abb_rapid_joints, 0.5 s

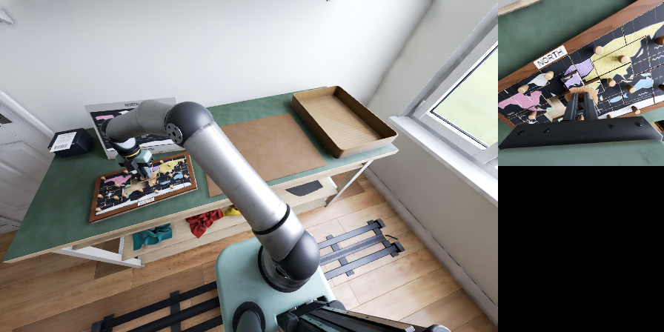R joints -29 50 21 70 -11 66 65, 502 428 42, -13 4 -99, -30 -95 0, 11. Torso joints 468. Base. Camera 3 128 630, 57 -18 -80, -30 -95 0
MoveAbsJ [-28.6,50.4,21.5,69.6,-10.7,66.3,65.2], vmax, fine, tool0;
g_MoveTo 10.8;
Set_torso [467.7];
Set_base [0.0,0.0,0.0];

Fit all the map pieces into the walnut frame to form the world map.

MoveAbsJ [-27.7,52.1,22.2,68.1,-9.3,67.5,63.9], vmax, fine, tool0;
g_MoveTo 0.0;
Set_base [0.0,0.1,0.0];
